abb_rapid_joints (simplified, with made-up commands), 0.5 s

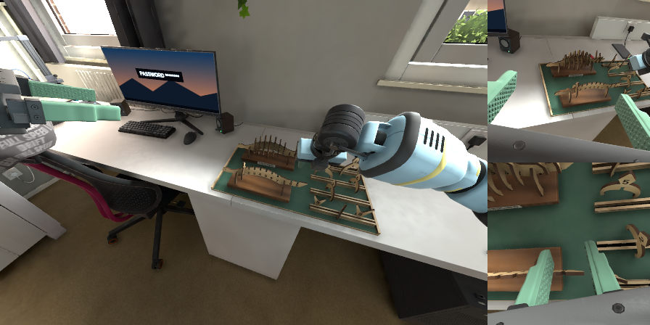R joints 112 45 -71 108 -123 93 72, 606 -240 841, 47 -10 -88, -25 -97 -2, 36. L joints 93 52 -14 126 -97 75 14, 519 210 1083, 65 -66 -37, -71 -70 0, 110. Torso joints 272. Base. Camera 239 -7 1181, 76 -6 -65, -8 -100 0
T_ROB_R: MoveAbsJ [112.2,45.1,-70.5,108.4,-123.3,93.2,71.9], v10, fine, tool0;
T_ROB_R: g_MoveTo 36.0;
T_ROB_L: MoveAbsJ [92.7,51.7,-14.1,125.6,-97.3,74.9,13.7], v10, fine, tool0;
T_ROB_L: g_MoveTo 110.0;
Set_torso [272.0];
Set_base [0.0,0.0,0.0];

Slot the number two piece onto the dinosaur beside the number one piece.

T_ROB_R: MoveAbsJ [105.6,64.8,-71.3,120.3,-131.6,77.6,65.8], v200, fine, tool0;
